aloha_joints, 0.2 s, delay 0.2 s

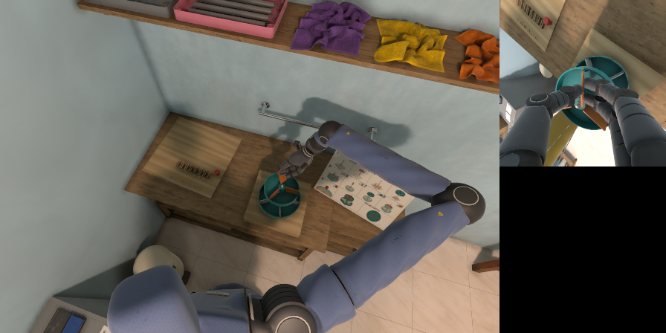R joints 118 68 -125 113 -60 25 -138, 650 -377 270, -3 44 -90, 8 -90 -44, 0, tips 0 -11 176, 15 10 178, -15 10 178. Torso joints 732. Base. Camera 109 -148 1371, 48 -5 -88, -11 -99 0
[2.058, 1.188, -2.189, 1.975, -1.051, 0.438, -2.408, 0.00, 0.000, -0.011, 0.176, 0.015, 0.010, 0.178, -0.015, 0.010, 0.178, 0.732, 0.000, 0.000, 0.000]

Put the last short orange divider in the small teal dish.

[2.025, 1.174, -2.156, 1.963, -1.078, 0.445, -2.412, 0.00, 0.000, 0.000, 0.171, 0.015, 0.001, 0.175, -0.015, 0.002, 0.174, 0.732, 0.000, 0.000, 0.000]
